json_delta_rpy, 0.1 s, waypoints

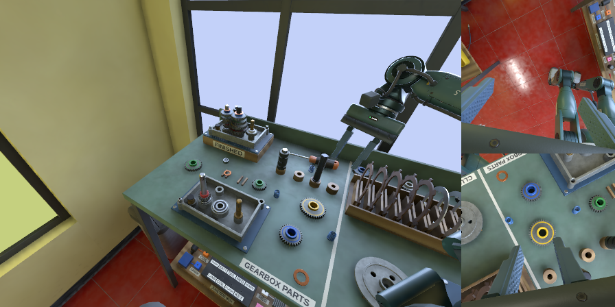R 365 -426 185, -9 45 -89, 92 37 10, 40. L 320 368 270, -1 0 -100, 0 -100 0, 110. Base. Head -20 38. Camera 111 -30 492, 74 -27 -61, -34 -94 0

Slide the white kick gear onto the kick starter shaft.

{"right": {"position": {"x": -13.4, "y": -107.2, "z": -1.5}, "rotation": {"roll": -9.5, "pitch": -2.9, "yaw": 5.7}}, "left": {"position": {"x": 0.2, "y": -0.9, "z": 0.5}, "rotation": {"roll": 0.1, "pitch": -0.4, "yaw": 0.0}}, "base": {"forward": -0.5, "left": -0.7, "turn_left": 0.0}, "head": {"pan": 0.5, "tilt": -0.1}}
